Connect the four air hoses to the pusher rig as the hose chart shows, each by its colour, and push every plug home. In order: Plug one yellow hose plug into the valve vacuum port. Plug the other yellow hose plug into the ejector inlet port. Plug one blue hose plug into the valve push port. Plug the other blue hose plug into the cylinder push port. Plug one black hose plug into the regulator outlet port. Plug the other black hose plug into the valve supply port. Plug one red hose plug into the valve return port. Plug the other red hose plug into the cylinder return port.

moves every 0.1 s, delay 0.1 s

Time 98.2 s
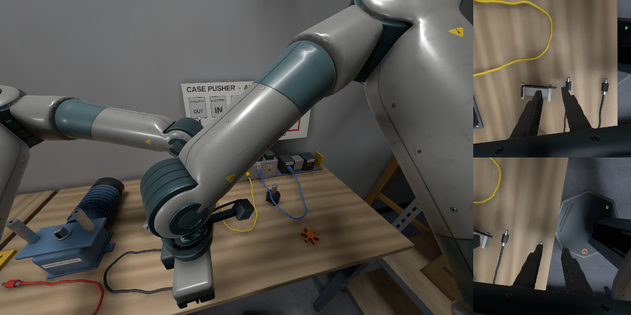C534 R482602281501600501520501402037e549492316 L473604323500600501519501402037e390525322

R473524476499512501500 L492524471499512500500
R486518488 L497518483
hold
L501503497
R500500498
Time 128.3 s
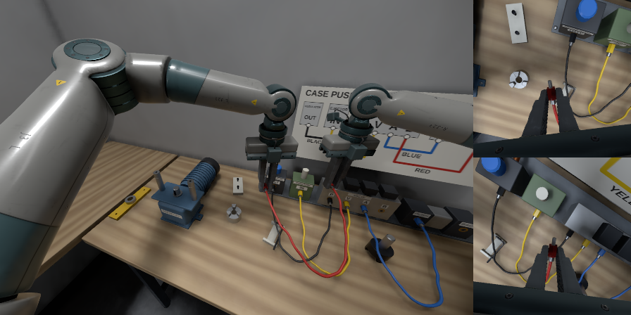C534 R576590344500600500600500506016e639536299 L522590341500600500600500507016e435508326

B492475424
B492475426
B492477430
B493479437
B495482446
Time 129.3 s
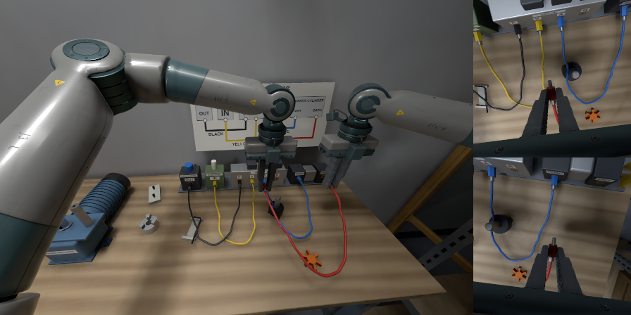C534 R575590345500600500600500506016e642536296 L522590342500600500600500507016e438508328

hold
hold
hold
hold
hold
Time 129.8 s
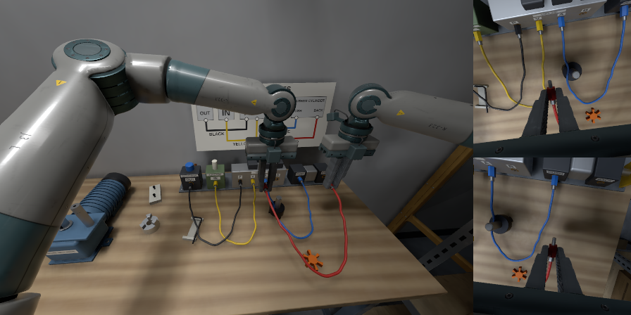C534 R576590345500600500600500506016e643536295 L522590341500600500600500507016e439508328

hold
R508499512 L508499512
R520499527 L520499527
R533499546 L534500545
R542502558 L542503557
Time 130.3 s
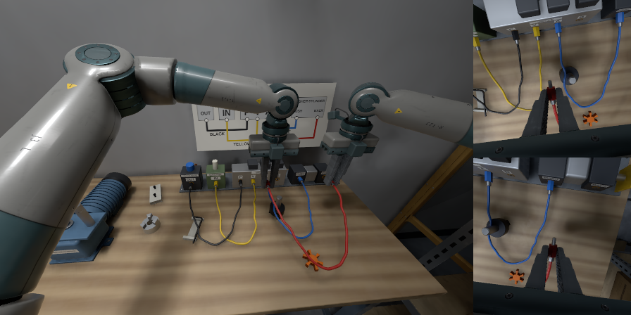C534 R579590350500600499600500506016e643537296 L526590347500600499600500507016e442510329

R545512563501499499500e490507514 L545513562501499500500
R543526560 L542527560
R535545548 L533547547
R524560533 L522561532e539547504
R513561518 L512561517
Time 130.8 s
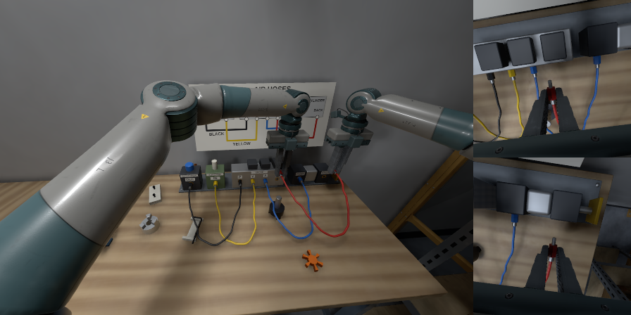C534 R596600373499600499600501507016e639541300 L543600370499600498600501508016e465524331

R505551507 L504551508
R501532501 L501532501
L499515499
hold
hold
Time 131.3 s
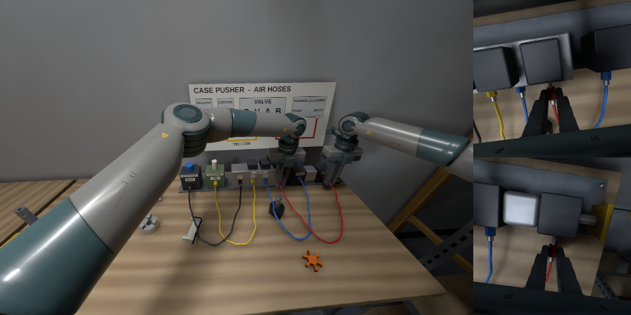C534 R598617376500600500600500507016e639549302 L545617373500600500600500507016e470536333

hold
hold
hold
L499499498
R500498499
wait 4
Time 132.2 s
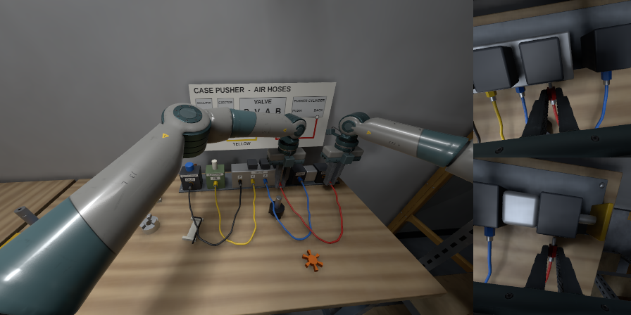C534 R598617376500600500600500507016e639549302 L545617373500600500600500507016e470536333

R499498502 L499498501499501500500
R498498505 L499498504
R498498506 L499498505
R498499506 L499499506
R498499506 L499499506500500499500
R498498506 L499499506
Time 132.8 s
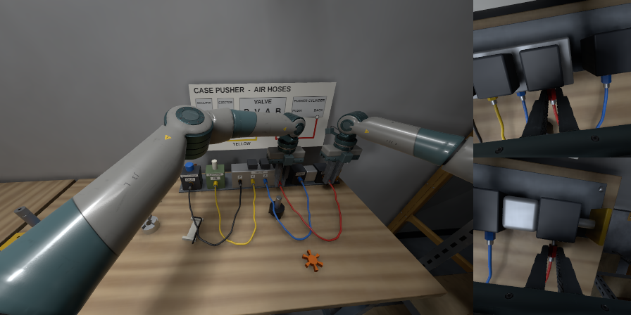C534 R598617378500600500600500507016e638549303 L545617375500600499600500507016e471537333

hold
R499498503
L499499502
hold
hold
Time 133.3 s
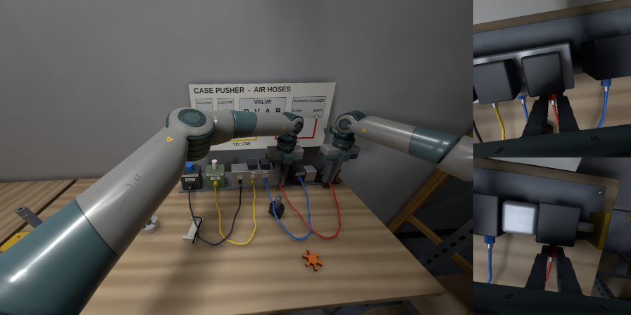C534 R598617380500600499600500507016e637549305 L545617376500600498600500507016e472538333

hold
R499498504 L499499504
R498498506 L499499507
R498499509502500500500 L498499510
R498499511 L498499512502500500500
R498499512503500501500 L498500512503500500500
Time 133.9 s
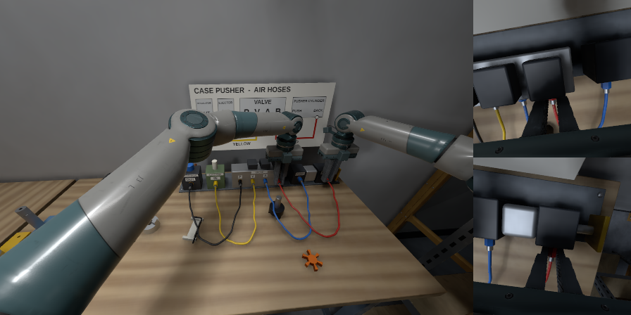C534 R598617382500600499600500507016e636550306 L545617378500600497600500507016e473539333

R498499513504500501500 L498500514504500500500
R498499513
hold
R499499505502500500500 L499499505
R499498501 L499499501501500499500
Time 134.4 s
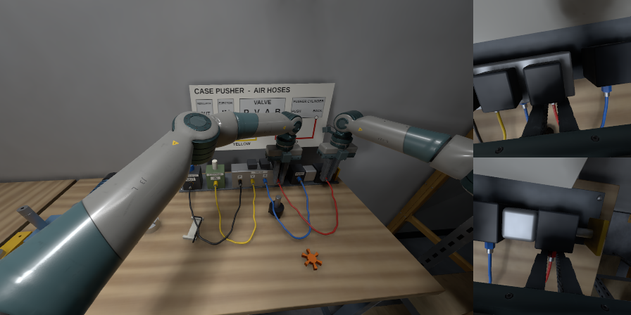C533 R598617384500600500600500507016e635550308 L545617380500600499600501507016e475540334

R499498499501500500500 L500499499
R499498497 L500499497500500499500
R499498497 L499499497
hold
R498498498500500500500
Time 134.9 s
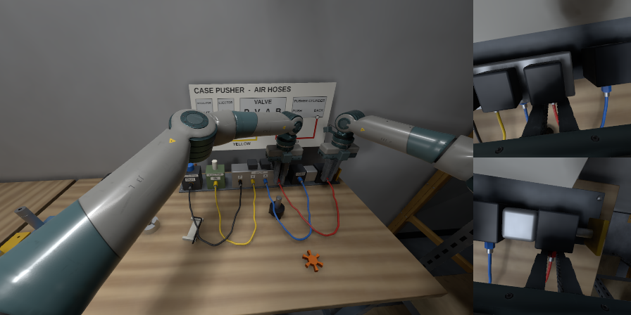C534 R598617382500600500600500507016e636550305 L545617378500600499600500507016e473539332

hold
hold
hold
R499498497500500500521 L499499497500500500521
hold
hold
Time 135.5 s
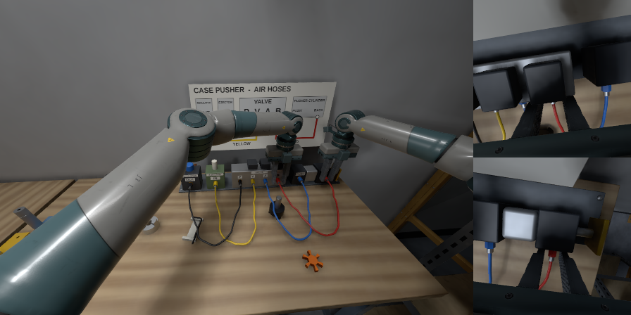C534 R598617382500600500600500507037e636550305 L545617378500600499600500507037e473538332

hold
R499492500 L499492499
R499479500 L499479499501500500500
R499462494e499482499 L499461494
R500447483 L499447484
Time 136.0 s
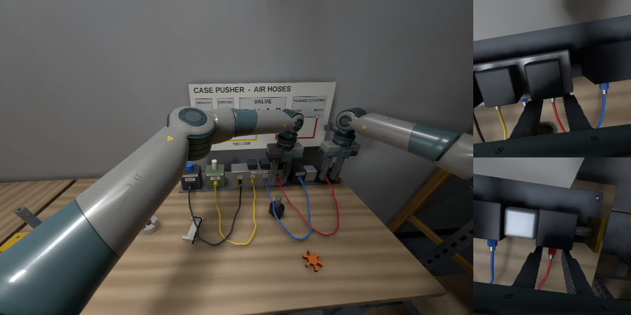C534 R598613382500600500600500507037e636549305 L545613378500600499600500507037e473537332

R501445468 L500445468
R503455452 L502455452
R503471447 L503471446e486470494
R503485451 L502485451e490478495
R501494464 L501494464
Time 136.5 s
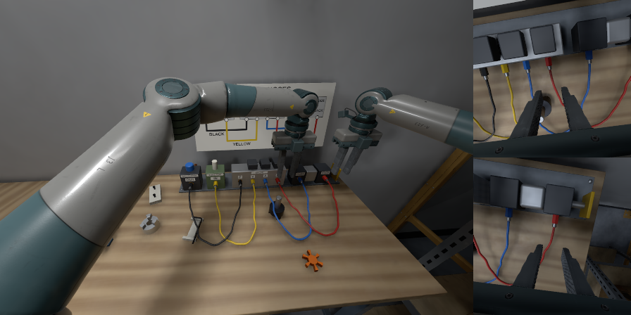C534 R599596367500600501600500507037e643541297 L546596363500600501600500507037e467523330

R500498479
L499500491
hold
hold
hold
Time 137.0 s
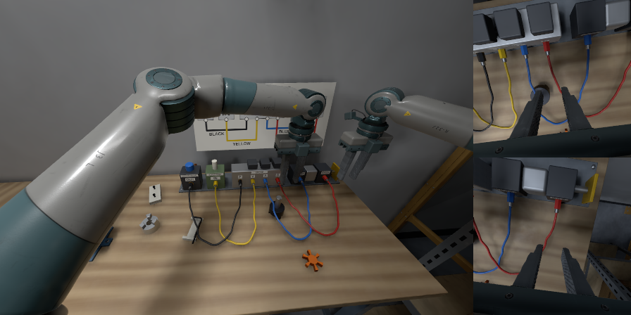C534 R600595360500600500600500507037e647541291 L546595356500600500600500507037e465519329

hold
hold
hold
hold
hold
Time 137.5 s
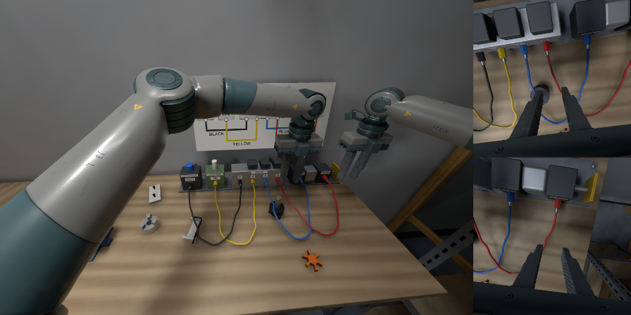C534 R600595360500600500600500507037e647541291 L546595356500600500600500507037e465519329

hold
hold
hold
hold
hold
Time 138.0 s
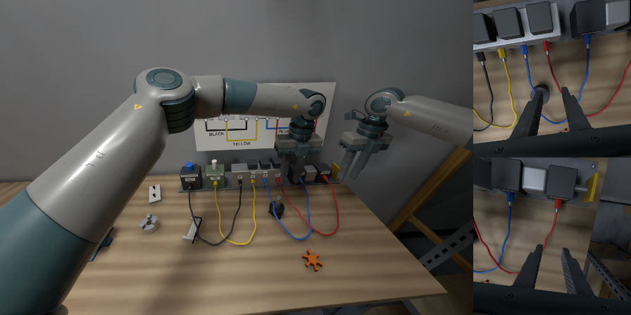C534 R600595360500600500600500507037e647541291 L546595356500600500600500507037e465519329

done
